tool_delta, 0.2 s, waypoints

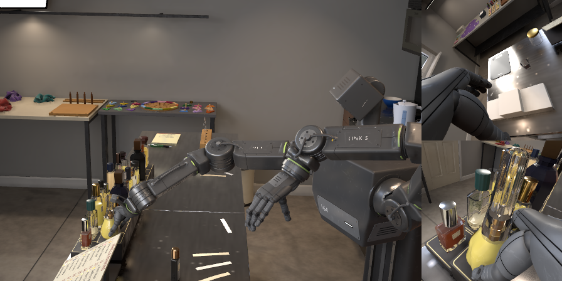R -321 786 1609, -48 86 -15, -25 3 97, 54, tips 13 7 104, 18 73 105, 3 75 105, -11 70 102, -23 69 92. L 142 502 1090, 0 100 0, 92 0 38, 81, tips 13 10 103, 18 -89 104, 3 -89 105, -11 -90 102, -24 -88 86. Base. Camera 1810, 1 28 96, 100 -2 0

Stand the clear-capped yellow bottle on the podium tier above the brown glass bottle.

R498500502500500500499t500499500i499502500m500501500r500502500l500501500 L499500500500500500500 B500500500
